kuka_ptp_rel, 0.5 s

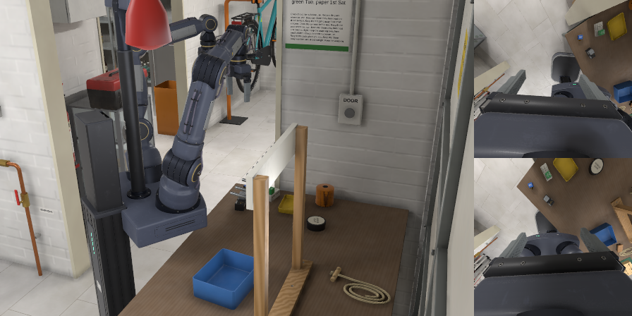R joints -32 16 11 76 -18 101 41, 373 -62 491, 0 0 -100, 0 -100 0, 110. L joints -10 11 4 71 -21 103 10, 425 250 491, 0 0 -100, 0 -100 0, 110. Torso joints 580. Base. Camera -590 -1625 1012, 48 79 -39, 85 -53 -2

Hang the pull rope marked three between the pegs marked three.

R: PTP_REL {A1 0.00, A2 -0.07, A3 0.00, A4 0.06, A5 0.01, A6 -0.01, A7 0.00}
L: PTP_REL {A1 -0.04, A2 -0.05, A3 0.02, A4 0.05, A5 -0.01, A6 0.01, A7 0.05}
SET_base({forward 93.0, left 34.8, turn_left 12.48})
